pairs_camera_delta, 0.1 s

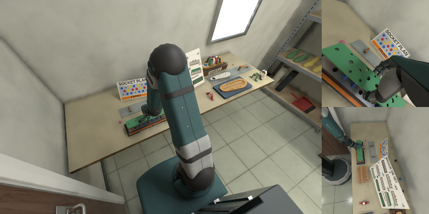R -95 64 899, 2 61 79, -46 -70 55, 53, tips 15 12 124, 22 80 126, 4 80 125. Base. Head -23 52. Camera 1621, 0 -62 -79

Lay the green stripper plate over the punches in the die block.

position x=+0 y=+3 z=+4 rotation rx=+0.1 ry=+0.2 rz=+0.0 grip=-14 thumb thumb_x=+1 thumb_y=+17 thumb_z=-2 index index_x=+0 index_y=-11 index_z=-1 middle middle_x=+0 middle_y=-6 middle_z=-1 | base forward=+0 left=+0 turn_left=+0.0 | head pan=+0.1 tilt=+0.1
